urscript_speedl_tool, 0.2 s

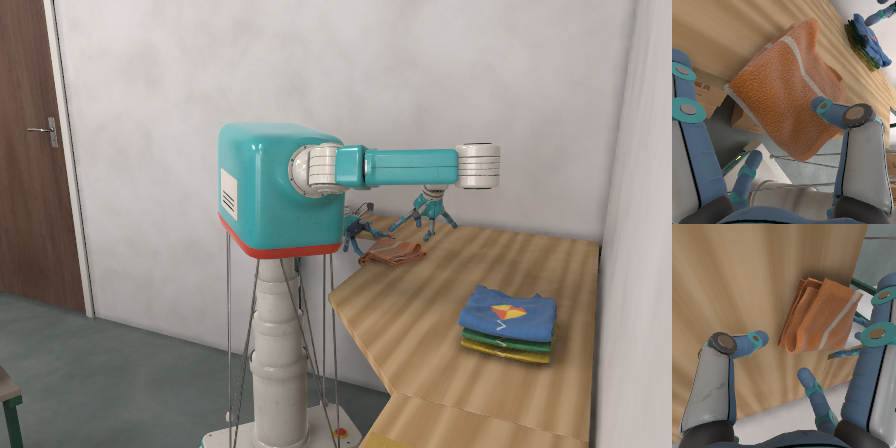R 246 455 1498, -10 92 38, -20 -40 90, 46, tips 0 -30 123, 96 0 109, 0 30 123, -96 0 109. L 110 557 1670, 58 48 -66, 31 -88 -37, 73, tips 0 43 124, 96 0 109, 0 -43 123, -96 0 109. Base. Camera 564, 0 28 96, 100 0 0

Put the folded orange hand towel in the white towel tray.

speedl(in_tool([0.000, 0.000, 0.000, 0.00, 0.00, 0.00]), a=5) # right
rq_move(162) # right
set_thumb([0.000, 0.000, 0.000]) # right
set_index([0.000, 0.000, 0.000]) # right
set_middle([0.000, 0.000, 0.000]) # right
set_ring([0.000, 0.000, 0.000]) # right
speedl(in_tool([0.000, 0.000, 0.000, 0.00, 0.00, 0.00]), a=5) # left
rq_move(105) # left
set_thumb([0.000, 0.000, 0.000]) # left
set_index([0.000, 0.000, 0.000]) # left
set_middle([0.000, 0.000, 0.000]) # left
set_ring([0.000, 0.000, 0.000]) # left
set_base([0.000, 0.000, 0.00])
